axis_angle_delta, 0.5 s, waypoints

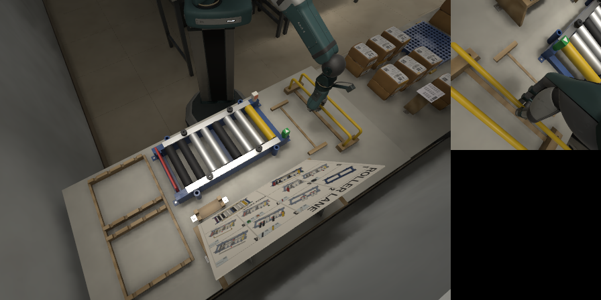R 530 479 98, -31 52 -80, 41 -69 -60, 7, tips 15 34 125, 22 56 127, 5 56 125. Base. Camera 1121 65 902, -44 -1 -90, 3 100 -3

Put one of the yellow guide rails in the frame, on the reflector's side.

position: 0.0 0.0 0.7; gripper: 0.0; thumb: 0.0 1.3 -0.5; index: -0.1 -0.8 -0.2; middle: 0.0 -0.4 -0.2
base: 0.0 0.0 0.0
